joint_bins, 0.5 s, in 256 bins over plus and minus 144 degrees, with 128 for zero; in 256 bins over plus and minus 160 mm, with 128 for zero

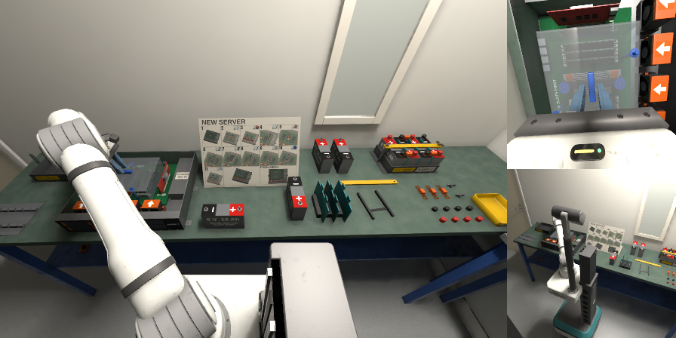R joints 49 58 58 -11 74 133, 471 -539 113, -24 -1 -97, -3 100 0, 22. Torso joints 555. Base. Head -90 46. Camera -75 68 737, 0 -70 -72, -100 0 0

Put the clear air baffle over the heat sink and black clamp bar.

130 113 145 133 122 125 140 128 128 128 128 128 128
